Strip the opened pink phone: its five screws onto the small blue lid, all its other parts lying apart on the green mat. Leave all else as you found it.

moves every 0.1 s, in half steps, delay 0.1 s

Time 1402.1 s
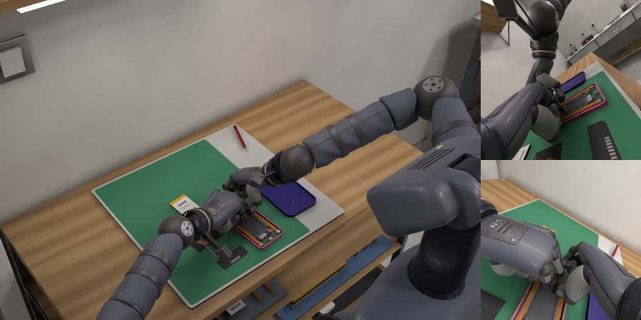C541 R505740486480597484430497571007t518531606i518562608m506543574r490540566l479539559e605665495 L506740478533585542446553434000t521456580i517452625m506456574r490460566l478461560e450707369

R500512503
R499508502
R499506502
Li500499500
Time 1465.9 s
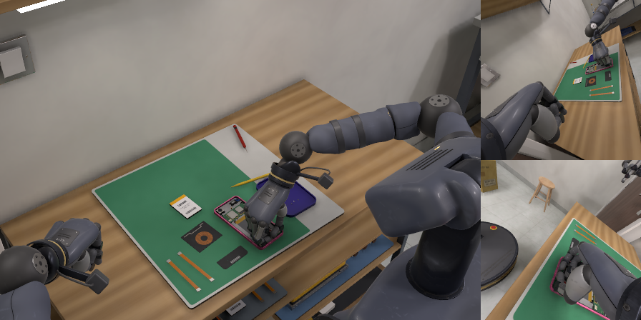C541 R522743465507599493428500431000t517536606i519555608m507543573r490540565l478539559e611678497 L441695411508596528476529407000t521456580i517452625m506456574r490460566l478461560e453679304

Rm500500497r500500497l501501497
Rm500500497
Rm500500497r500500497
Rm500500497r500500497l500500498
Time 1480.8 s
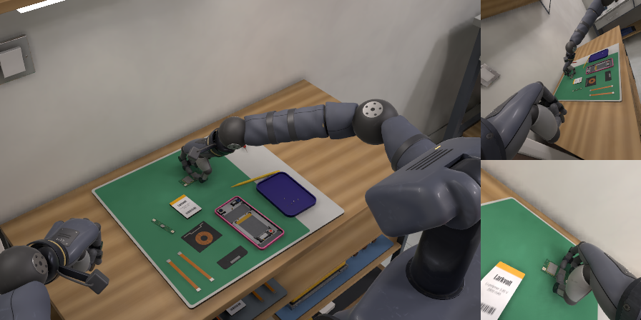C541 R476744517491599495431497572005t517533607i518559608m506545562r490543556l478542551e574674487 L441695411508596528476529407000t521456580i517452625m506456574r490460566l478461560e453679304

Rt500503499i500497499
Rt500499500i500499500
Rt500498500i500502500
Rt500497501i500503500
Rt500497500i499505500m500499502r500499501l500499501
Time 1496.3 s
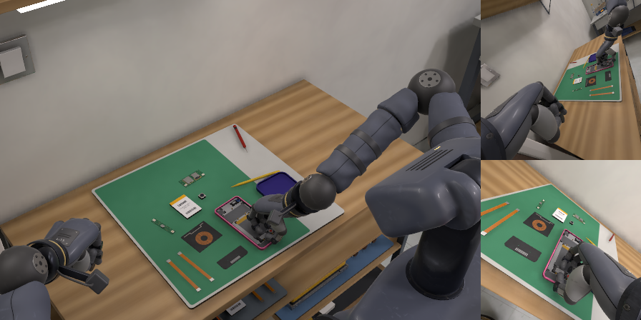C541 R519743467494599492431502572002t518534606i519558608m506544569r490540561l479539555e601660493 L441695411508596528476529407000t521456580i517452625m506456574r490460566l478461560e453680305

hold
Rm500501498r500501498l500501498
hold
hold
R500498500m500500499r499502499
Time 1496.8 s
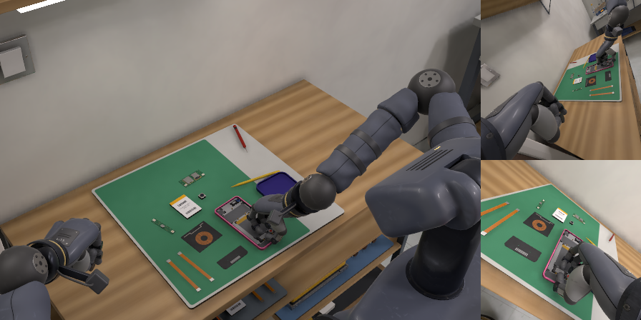C541 R519743467494599492431502572002t518534606i519558608m506545565r490541558l478541552e601660493 L441695411508596528476529407000t521456580i517452625m506456574r490460566l478461560e453680305

R500496500
R500494500
R500494500
R500492500
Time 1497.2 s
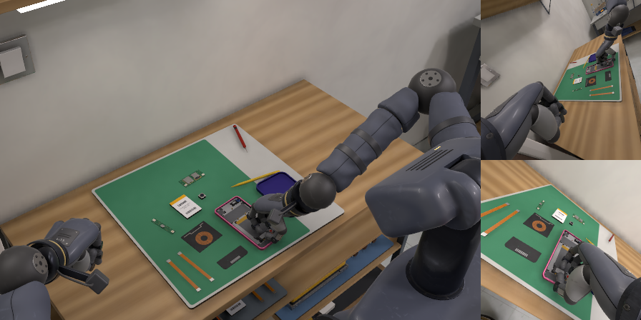C541 R519742467494599492431502572002t517534606i519558608m506544565r490542557l478541552e601659493 L441695411508596528476529407000t521456580i517452625m506456574r490460566l478461560e453680305

R500490500
R502488501
R502488501
hold
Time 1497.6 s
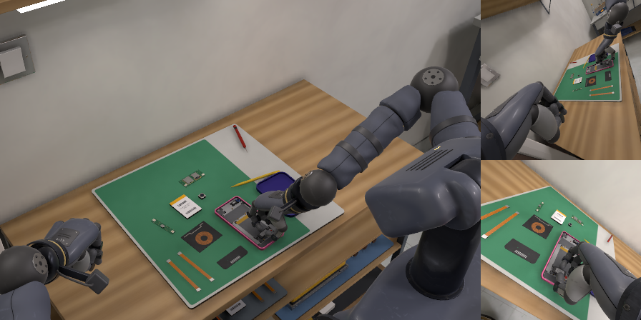C541 R520740467494599492431502572002t517534606i519558608m506544565r490542557l478541552e602658493 L441695411508596528476529407000t521456580i517452625m506456574r490460566l478461560e453680304

R501498498
hold
hold
R496488499
R488478495e491480492
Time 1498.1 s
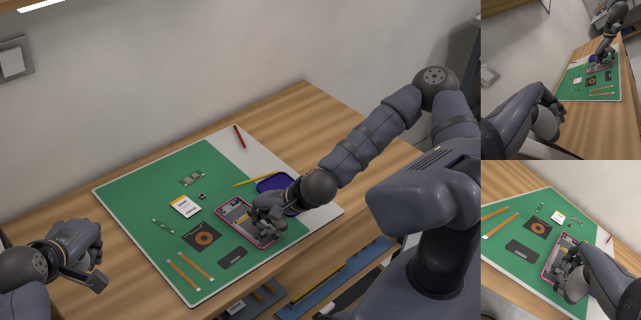C541 R520740467494599492431502572002t517534606i519558608m506544565r490542557l478541552e602658493 L441695411508596528476529407000t521456580i517452625m506456574r490460566l478461560e453680304

R468484489e469480490
R446494481
R426500473
R416502470t501504497i500497499
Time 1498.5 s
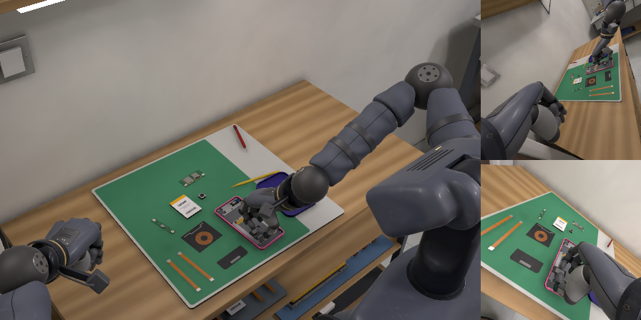C541 R513737465494599492431502572002t517534606i519558608m506544565r490542557l478541552e596655491 L442695411508596528476529407000t521456580i517452625m506456574r490460566l478461560e453679304

R425504472e424504473
R441508477
R466518488
R487526497
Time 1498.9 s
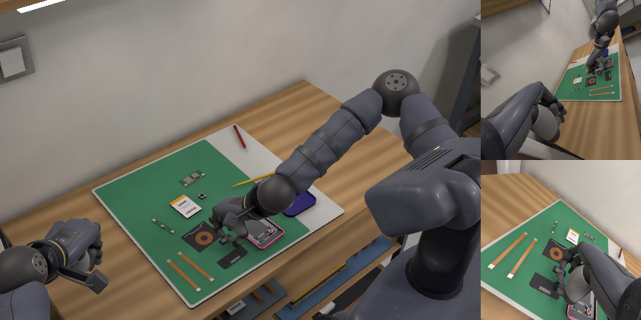C541 R497738459494600492431502572002t518535606i518559608m506544565r490542557l478541552e579657486 L441695411508596528476529407000t521456580i517452625m506456574r490460566l478461560e453679305

R497524500
R500518500
R501512498
R500508500
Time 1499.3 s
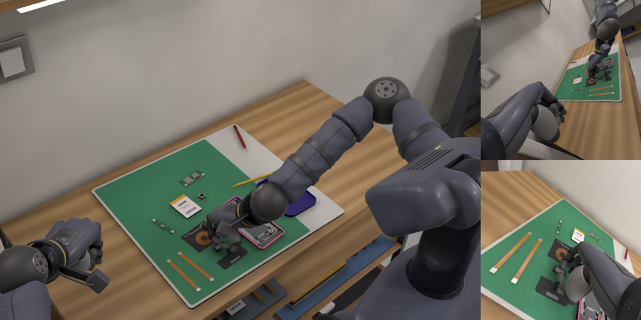C541 R495743458494599492431502572002t518535605i518559608m506544565r490542557l478541552e577660485 L442695411508596528476529407000t521456580i517452625m506456574r490460566l478461560e453679304

R500504500
hold
hold
Rt500502499i500498499
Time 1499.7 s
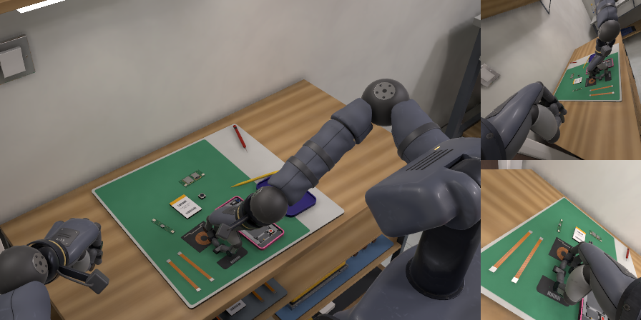C541 R495744458494599492431502572002t518535605i518559608m506544565r490542557l478541552e576661485 L441695411508596528476529407000t521456580i517452625m506456574r490460566l478461560e453679304

Rt499500500i500499500
Rt500498500i500502500
Rt500497500i500503500
Ri499505500m500500501r500500501l500500501
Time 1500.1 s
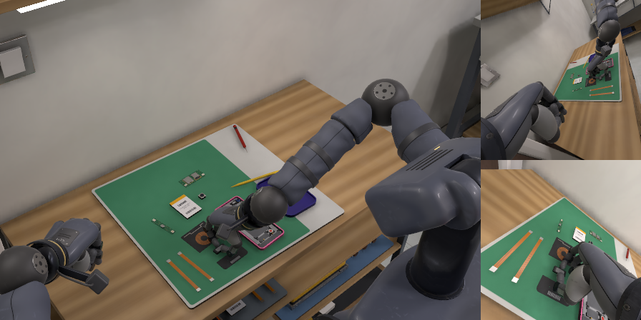C541 R495744458494599492431502572003t518534605i518559608m506544565r490542557l478541552e576661485 L441695411508596528476529407000t521456580i517452625m506456574r490460566l478461560e453679304

Rm500499505r500499504l500499504
Rt500499501i500501500m500500506l500499503
Ri500500499m500500506r500500504
Rm500500505r500501503l501500502
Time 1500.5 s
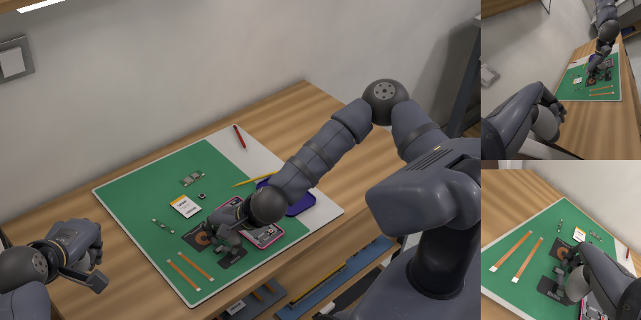C541 R495744458494599492431502572007t518531606i518563609m506544570r490541561l478540555e576661485 L441695411508596528476529407000t521456580i517452625m506456574r490460566l478461560e453679304

Rm500500502r500500502
Rm500500502r500500502
Rl500500502
R500496500
R500492500m500500501r500499501
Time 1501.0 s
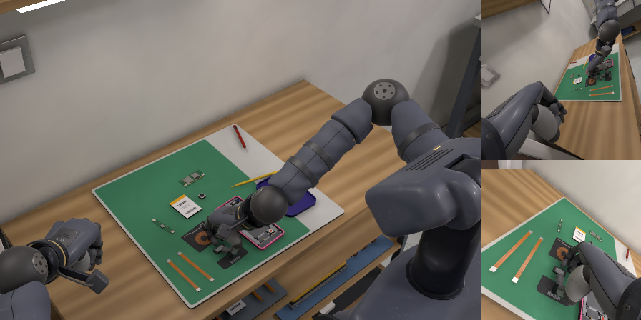C541 R495744458494599492431502572007t518531606i518563608m506544573r490542564l478540558e576661485 L441695411508596528476529407000t521456580i517452625m506456574r490460566l478461560e453679304

R502488501l501500501
R502484501r500499501
R500484500r500499501
Rl500499501
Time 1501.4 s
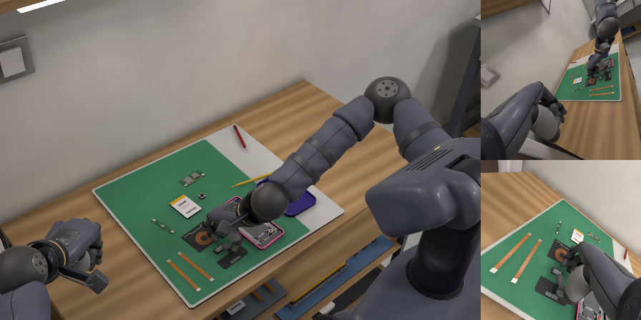C541 R495741458494599492431502572007t518531606i518563608m506543574r490541565l479540559e577660485 L441695411508596528476529407000t521456580i517452625m506456574r490460566l478461560e453679304

hold
hold
hold
R531486513t500503500i501497500e531482510
R561474527t500505498i501496498m500500499l501500499e564472520
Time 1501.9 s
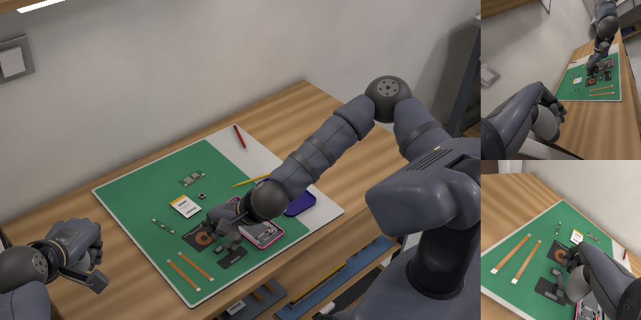C541 R496740458494599492431502572007t518531606i518563608m506543574r490540566l478539560e577659485 L441695411508596528476529407000t521456580i517452625m506456574r490460566l478461560e453679304

R576480534502500501500t500502500i500497500m499500500e580478525
R578494534t500504498i500496498m500500499r500500499e583490525
R574500533t500499501i500500501m500500501r500500501e583496522
R568500531502500501500t500502499i500497499m500500499r500500499e575502516
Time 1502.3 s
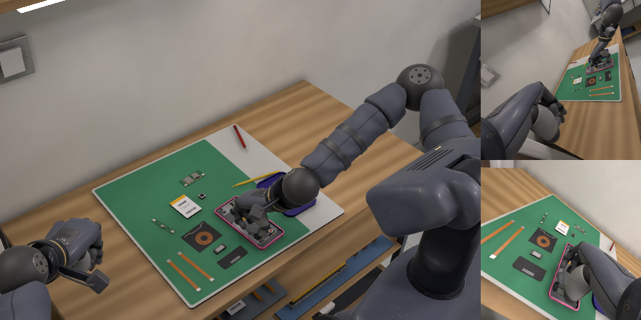C541 R512737466493599492431501572000t518536605i518559607m506543573r490540565l479539559e593655490 L442695411508596528476529407000t521456580i517452625m506456574r490460566l478461560e453679304

R556500526t500498501i500501501m500500501r500500501l500500501
R543504517
R524514509
R507520504
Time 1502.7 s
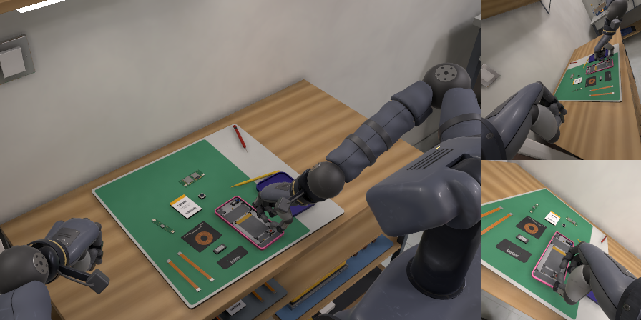C541 R523737471492599493431500572002t518534606i518559607m506543574r490540566l479539560e608656493 L442695411508596528476529407000t521456580i517452625m506456574r490460566l478461560e453679304

R502514501
hold
hold
hold
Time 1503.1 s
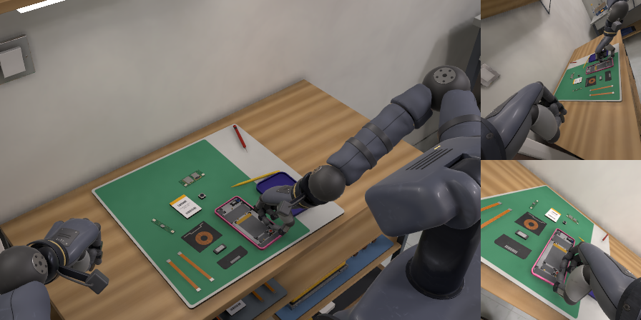C541 R524740471493599493431500572002t518534606i518560607m506543574r490540566l479539560e608658494 L441695411508596528476529407000t521456580i517452625m506456574r490460566l478461560e453679304

hold
R500506500502500501500
R500512500503500503500
R502514501
R502512501
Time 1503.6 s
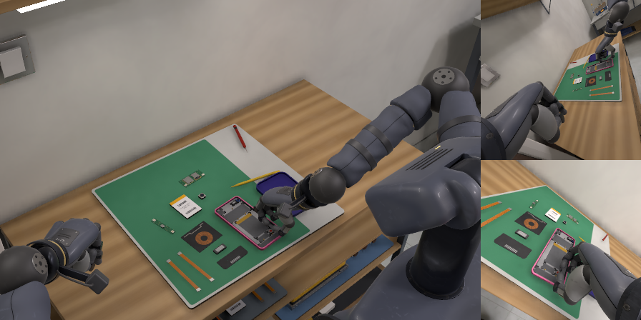C541 R523741471492599494431499572002t518534606i518560607m506543574r490540566l479539560e608659494 L441695411508596528476529407000t521456580i517452625m506456574r490460566l478461560e453679304

R500508500
R500504500
R500504500
hold
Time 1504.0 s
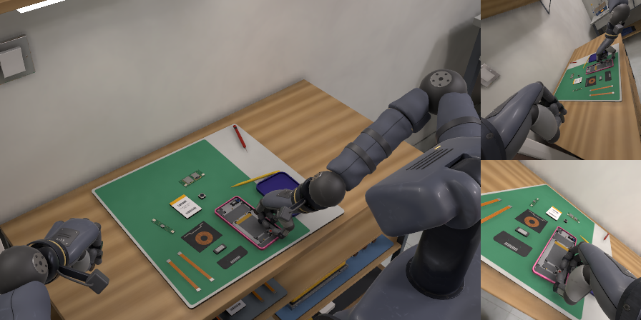C541 R523743471492599494431498572002t518534606i518560607m506543574r490540566l479539560e608661494 L441695411508596528476529407000t521456580i517452625m506456574r490460566l478461560e453679304

hold
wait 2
Rt500505500i500496500
hold
Ri500495500
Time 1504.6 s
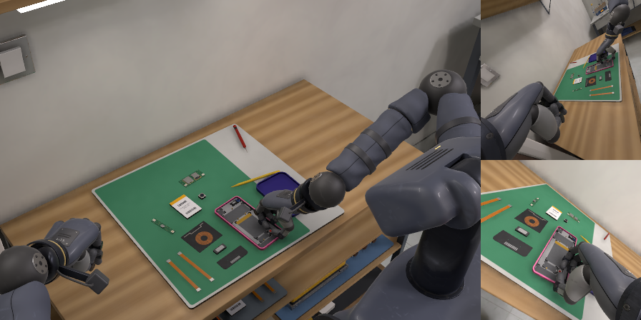C541 R523743471492599494431498572000t518536606i518558608m506543574r490540566l479539560e607661494 L441695411508596528476529407000t521456580i517452625m506456574r490460566l478461560e453679304

Rt500498500i500499500
Rt500500498i500498498m500500499r500500498l500501498
Rm500500497r500500497l501500497
Rt500502499i500497499
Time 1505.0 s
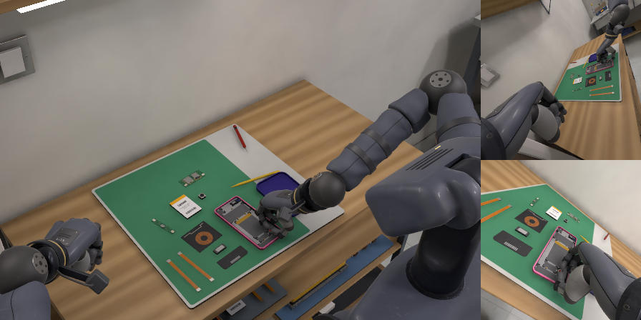C541 R523743471492599494431498572000t518536606i519556607m506543574r490540565l479539559e607661494 L441695411508596528476529407000t521456580i517452625m506456574r490460566l478461560e453679304

Rm500500497r500500497l501500497
Rm500500497r500500497
Ri500498499m500500497r500501498
Rl500501499
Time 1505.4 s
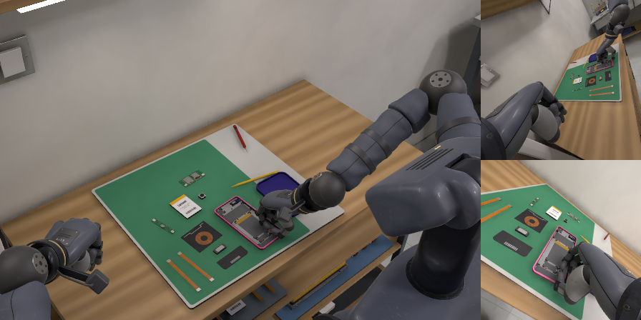C541 R523743471492599494431498572000t517536606i519556608m507543570r490540562l479539556e607661494 L441695411508596528476529407000t521456580i517452625m506456574r490460566l478461560e453679304

Rr500501499
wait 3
R500498500
R500494500
R500492500
R500492500e500490497
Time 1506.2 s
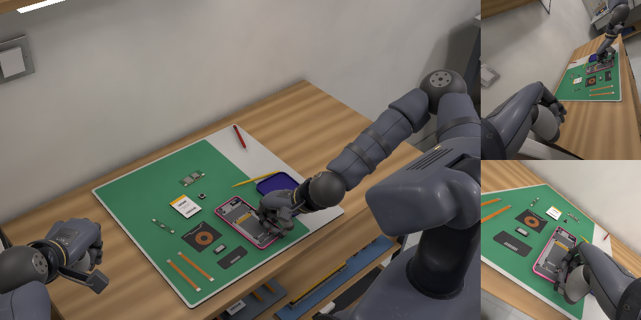C541 R523743471492599494431498572000t517536606i519556608m507543568r490541561l479540555e608661494 L441695411508596528476529407000t521456580i517452625m506456574r490460566l478461560e453679304

R500492500e500488497
R500488500
R500488500
R501492498
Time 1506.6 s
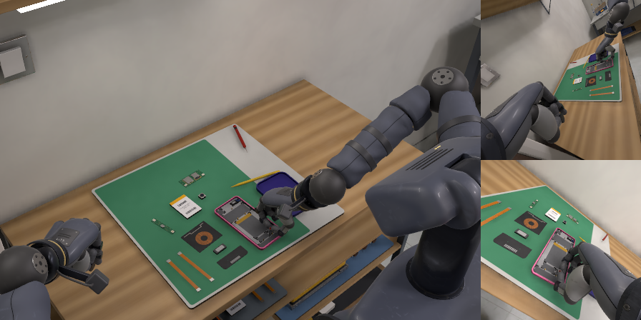C541 R523741471492599494431498572000t517536606i519556608m507543568r490541561l479540555e608659494 L441695411508596528476529407000t521456580i517452625m506456574r490460566l478461560e453679304

hold
hold
hold
R497488503
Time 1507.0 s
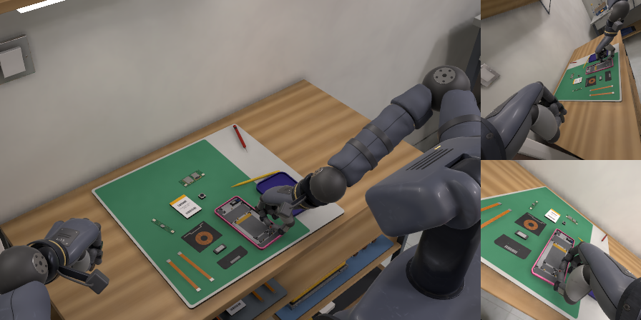C541 R523740471492599494431498572000t517536606i519556608m507543568r490541561l479540555e608658494 L441695411508596528476529407000t521456580i517452625m506456574r490460566l478461560e453679304

R492478509
R477484525
R460494539e480498496
R443500554e467498496
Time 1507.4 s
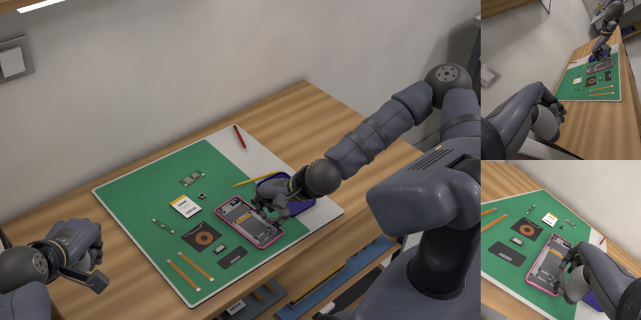C541 R520737475492599494431498572000t517536606i519556608m507543568r490541561l479540555e608656493 L442695411508596528476529407000t521456580i517452625m506456574r490460566l478461560e453679304

R431500565e460502495
R427500569e457506496
R427500569e451508493
R427498569
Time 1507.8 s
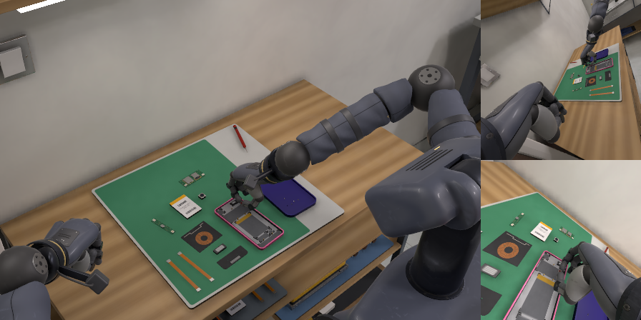C541 R505737489492599494431499572000t517536606i519556608m507543568r490541561l479540555e600657492 L441695411508596528476529407000t521456580i517452625m506456574r490460566l478461560e453679304

R430500566
R440504557
R455510545t501503499i501497498
R473518527e471516494
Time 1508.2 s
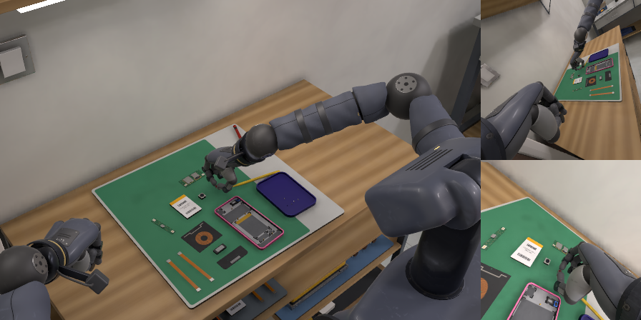C541 R491738502492600494431499572000t517536606i519556608m507543568r490541561l479540555e589661491 L441695411508596528476529407000t521456580i517452625m506456574r490460566l478461560e453679304

R490526510m500501499r500501499
R499524502l500500499
R502518501
R502512501
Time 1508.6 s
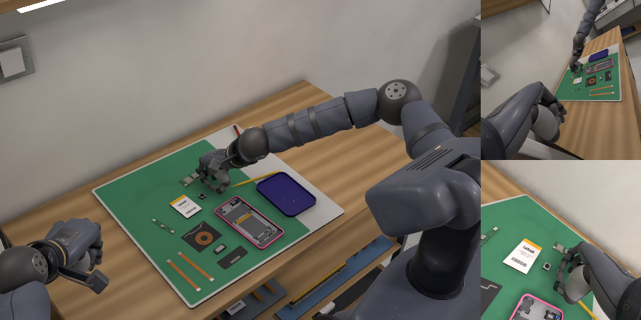C541 R488742505492599494431498572000t518536606i519556608m507544567r490542560l479540554e585664490 L441695411508596528476529407000t521456580i517452625m506456574r490460566l478461560e453679304

R500510500
hold
hold
hold
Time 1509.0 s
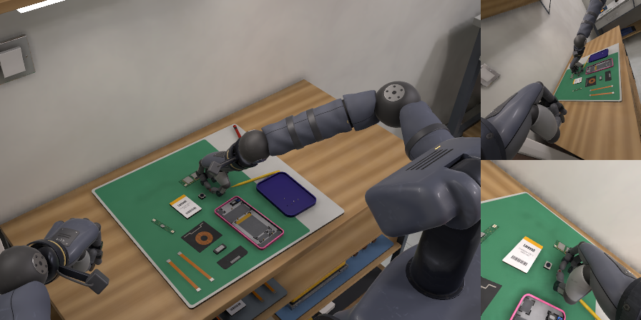C541 R488744505492599494431498572000t518536606i519556608m507544567r490542560l479540554e584666490 L441695411508596528476529407000t521456580i517452625m506456574r490460566l478461560e453679304

Rt500502499i500499499
Rt499500500i500499500
Rt500498500i500502500
Rt500496501i500503500
Rt500497500i499505500m500500501r500500501l500500501
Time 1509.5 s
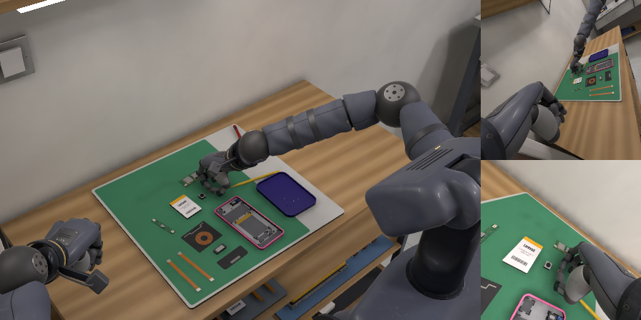C541 R488744505492599494431498572000t518535606i519556608m507544567r490542560l479540554e584666490 L441695411508596528476529407000t521456580i517452625m506456574r490460566l478461560e453679304

Rt500499500m500499504r500500502l500500502
Rm500499505r500500503
Rm500500505l500500502
Rm500500502r500500502
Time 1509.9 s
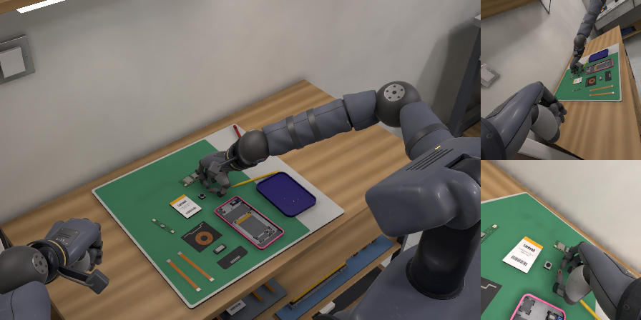C541 R488744505492599494431498572004t518533607i518561608m507543571r490542562l478540556e584666490 L441695411508596528476529407000t521456580i517452625m506456574r490460566l478461560e453679304

Rm500500502r500500502l500500502
hold
hold
R500496500r500499501l500500501
R500492500
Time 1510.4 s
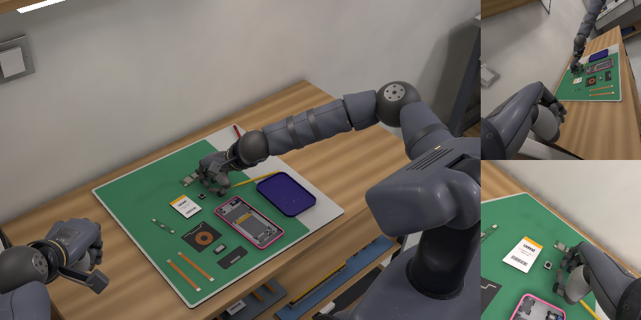C541 R488744505492599494431498572004t518533607i518561608m507543574r490542564l478540558e584666490 L441695411508596528476529407000t521456580i517452625m506456574r490460566l478461560e453679304

R501488498
R501484498r500499501l501499501
R502484501
hold
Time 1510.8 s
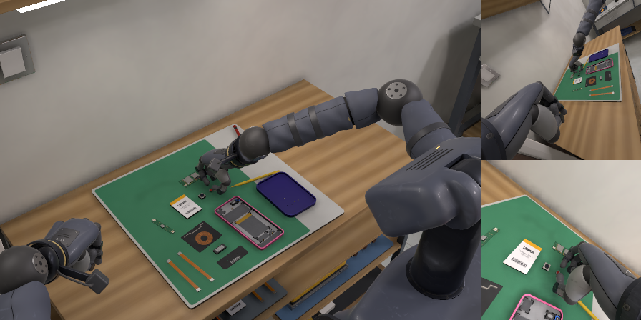C541 R488741505492599494431498572004t518533607i518561608m507543574r490540566l479539559e585664490 L441695411508596528476529407000t521456580i517452625m506456574r490460566l478461560e453679304

R500498500
hold
hold
R516482490512502492500t500502499i500498499
R532468480523502485500t500508496i501493496m500500498r500500498l500500499
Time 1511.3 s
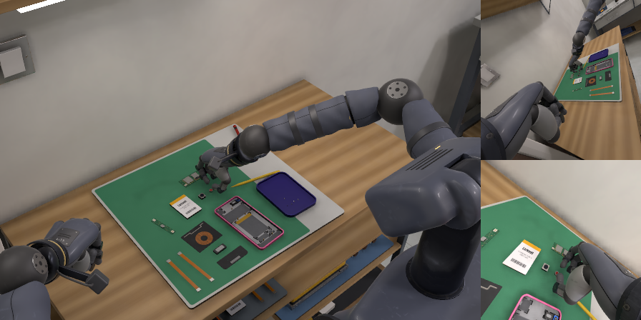C541 R489740505492600495431498572004t518533607i518561608m507543574r490540566l479539560e585664490 L441695411508596528476529407000t521456580i517452625m506456574r490460566l478461560e453679304

R536474475528502482500t500502499i500498499m499500500r499500500l501500500e493452484
R538492477527502480500t501507497i501493497m500500498r500501498l500500498e483460480
R536500478527502480500t500498502i500501502m500500502r500500501l500500501e481472482
R535502480527504480500t500502500i500497500m500501500r500501500l500500499e483488489
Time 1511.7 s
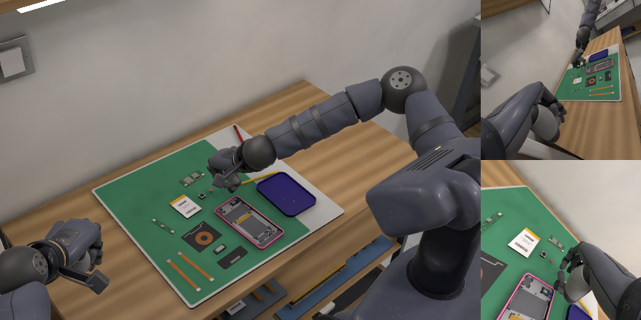C541 R497736500506599516431493572000t518539604i519555605m506543572r490540565l479539558e584655487 L441695411508596528476529407000t521456580i517452625m506456574r490460566l478461560e453679304

R535502480528504482500t499497503i499503503m500500502r500500502l500500501e482500493
R533506478525502482500t500498501r500500501
R523514485516500487500m500500501
R509518495507500495500t500499500i500501500
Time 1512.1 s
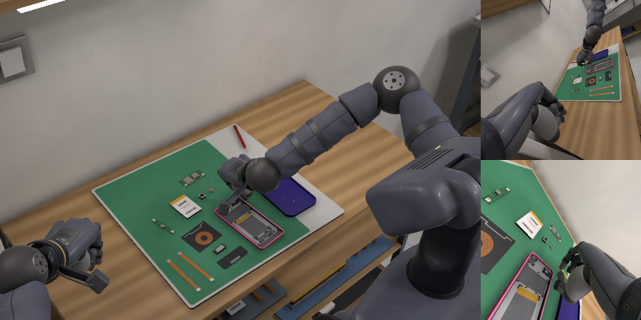C541 R505737497519592534431487572000t518537606i518557608m506543574r490540566l479539559e580653485 L442695411508596528476529407000t521456580i517452625m506456574r490460566l478461560e453679304

R504514501
R503506500
hold
hold
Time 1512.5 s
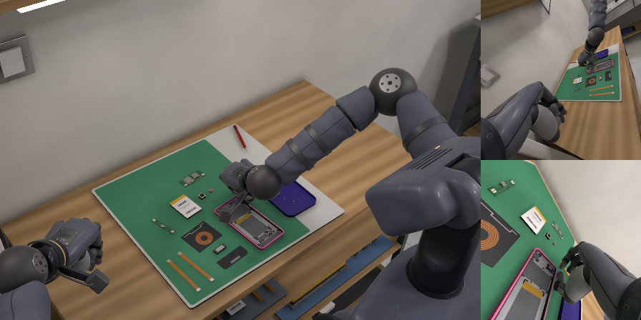C541 R506739496519591535431487572000t518536606i519558608m506543574r490540566l479539559e579654484 L442695411508596528476529407000t521456580i517452625m506456574r490460566l478461560e453679304

hold
hold
R500506500
R500512500
R500514500
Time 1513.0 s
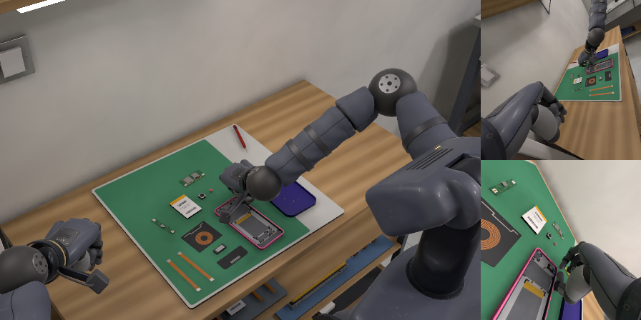C541 R506740496519592535431487572000t518536606i519558608m506543574r490540566l479539559e579655485 L442695411508596528476529407000t521456580i517452625m506456574r490460566l478461560e453679304

R500510500e501518506
R500506500e504522508
R500504500e504520508
R500504500e502512504
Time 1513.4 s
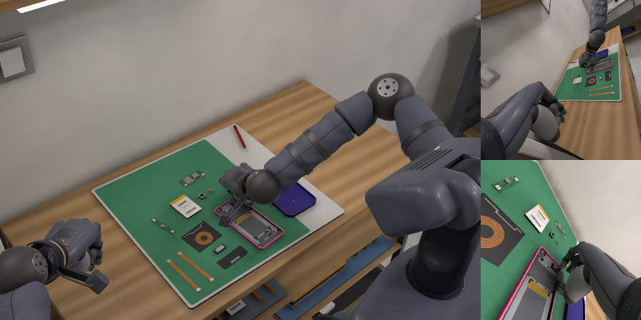C541 R506742496520592535432487572000t518536606i519558608m506543574r490540566l479539559e579658486 L441695411508596528476529407000t521456580i517452625m506456574r490460566l478461560e453679304

Re499506502
R502502501
hold
hold
